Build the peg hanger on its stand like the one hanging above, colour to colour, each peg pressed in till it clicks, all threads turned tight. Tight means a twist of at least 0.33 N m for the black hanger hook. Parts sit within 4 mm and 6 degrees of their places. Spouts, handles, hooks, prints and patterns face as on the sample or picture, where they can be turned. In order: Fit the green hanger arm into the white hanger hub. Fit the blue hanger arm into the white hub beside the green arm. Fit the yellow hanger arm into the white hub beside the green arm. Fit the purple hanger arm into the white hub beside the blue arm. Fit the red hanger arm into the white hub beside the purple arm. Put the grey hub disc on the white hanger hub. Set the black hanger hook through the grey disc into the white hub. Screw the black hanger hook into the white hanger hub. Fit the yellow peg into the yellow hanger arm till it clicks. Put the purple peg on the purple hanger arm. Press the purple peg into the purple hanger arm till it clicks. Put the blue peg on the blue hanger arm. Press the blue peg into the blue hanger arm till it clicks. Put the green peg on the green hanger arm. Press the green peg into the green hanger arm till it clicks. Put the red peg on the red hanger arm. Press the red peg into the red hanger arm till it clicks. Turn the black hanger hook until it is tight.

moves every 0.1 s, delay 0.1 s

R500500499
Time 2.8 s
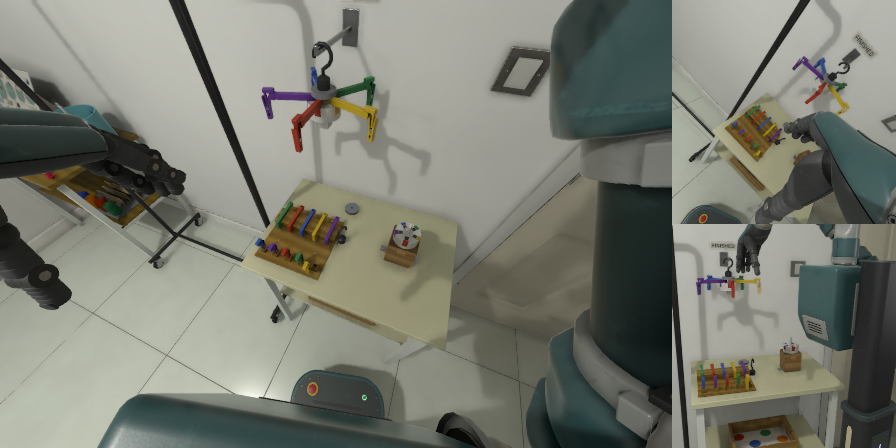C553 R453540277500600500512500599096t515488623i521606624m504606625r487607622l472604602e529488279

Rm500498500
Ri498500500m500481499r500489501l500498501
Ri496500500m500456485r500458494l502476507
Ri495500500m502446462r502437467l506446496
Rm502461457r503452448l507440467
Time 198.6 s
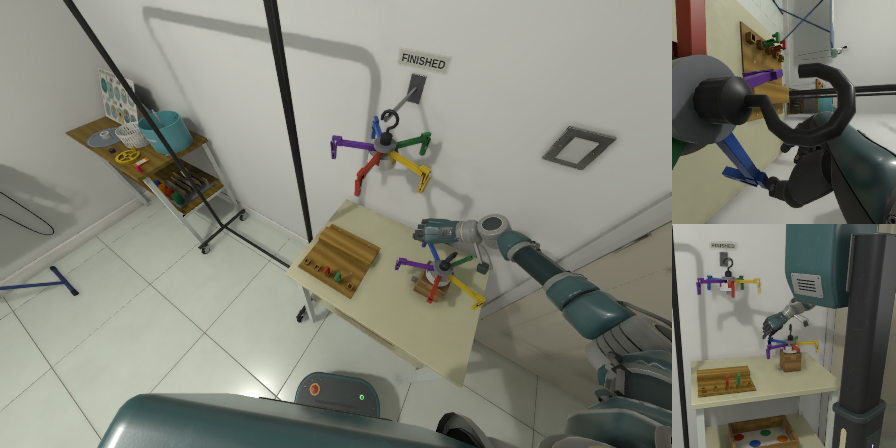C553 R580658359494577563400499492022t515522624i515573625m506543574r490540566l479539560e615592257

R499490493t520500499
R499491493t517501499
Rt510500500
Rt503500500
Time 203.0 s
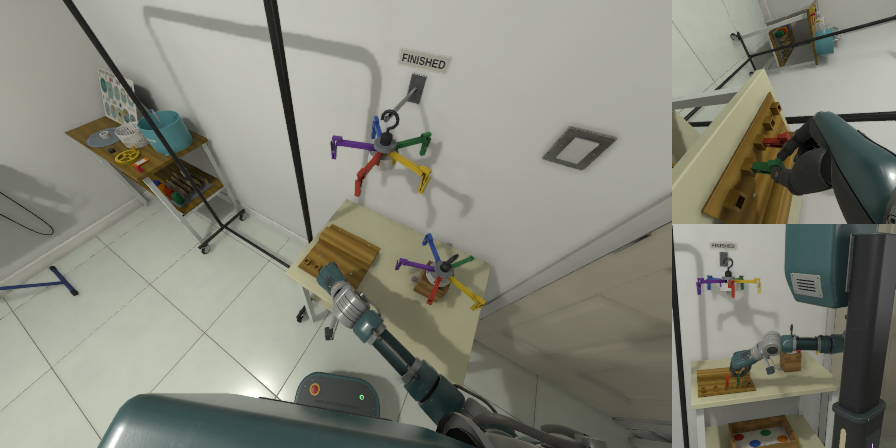C553 R504678328528580553416494554000t515536625i516559626m506543574r490540566l478539559e568635231

Rm500500497r500500497
R499494499t501512496i501489496m500500497r500500497l501500498
R499483499m500500497r500500497l501501498
R501475500m500500497r500500497l500500498
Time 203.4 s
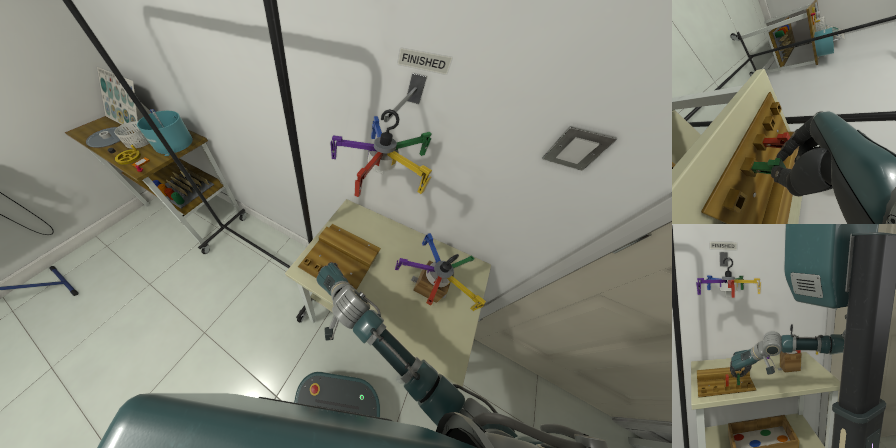C553 R504677328528580553416494554000t515537624i516558625m506544570r490540562l479539556e569635231

R504475502m500500497r500500497l500500498
R514476505500501499500
R529473510500504499500m500500497r500501497l500501498
R542471514500507499500
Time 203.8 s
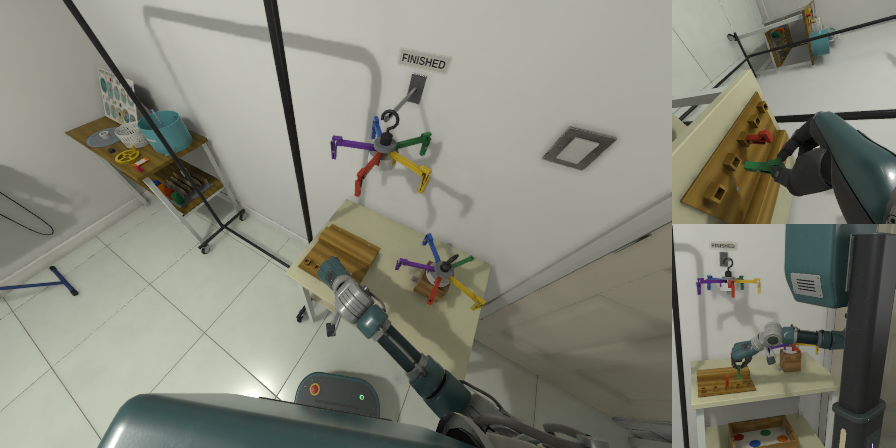C553 R508667329529580552416495555000t515537624i516558625m506544567r490540559l479540553e574633233

R548473515500507500500m500500497
R550477514499507500500m500501498r499501499l500501499
R551479514500507500500
R551480513500507499500
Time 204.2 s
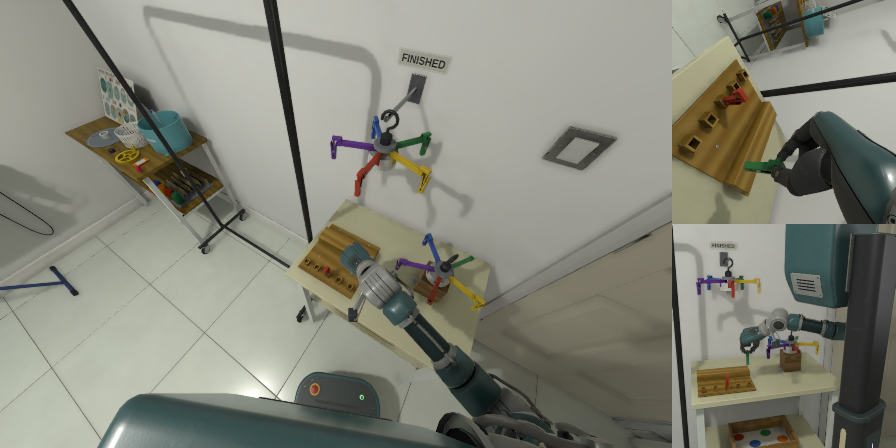C553 R528656335534580549422495563000t515537624i516558625m506545563r490542557l478541551e585628235

R551482512500507499500r500502499
R552483512500507499500
R553484511500507500500
R554485511500507499500
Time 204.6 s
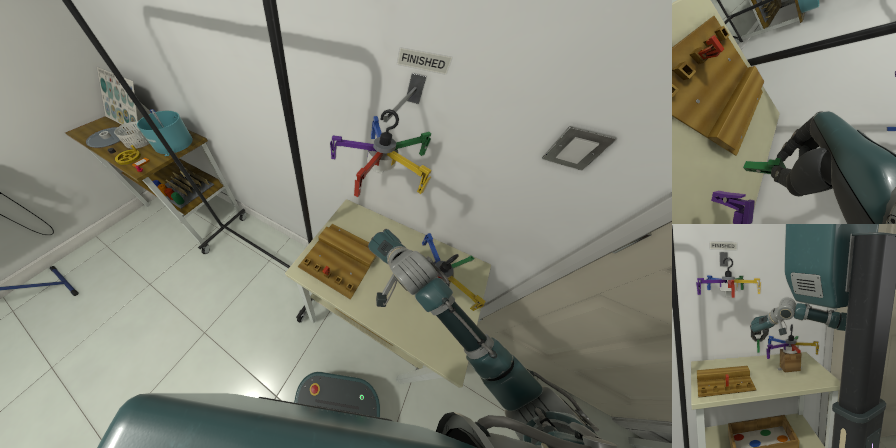C553 R549649340539580545428495570000t515537624i516558625m506545563r490543556l478541551e597620235

R554486510499507499500
R554487509499507499500
R554487508500507500500
R555489506500507500500
